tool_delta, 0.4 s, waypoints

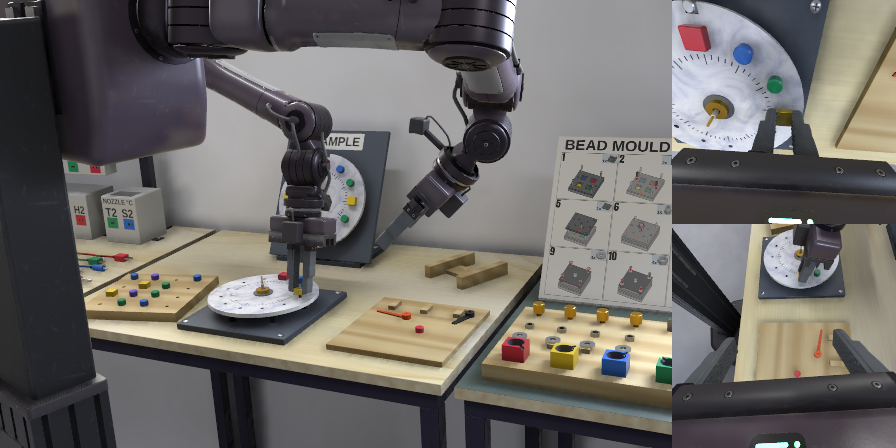R 71 382 1295, -64 72 28, 40 0 92, 110. L -99 510 1424, -11 97 -21, 88 0 -47, 17. Base. Camera 571, -2 27 96, 100 7 0

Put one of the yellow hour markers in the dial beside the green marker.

R500501500500500500500 L500500503500519500484 B500500500
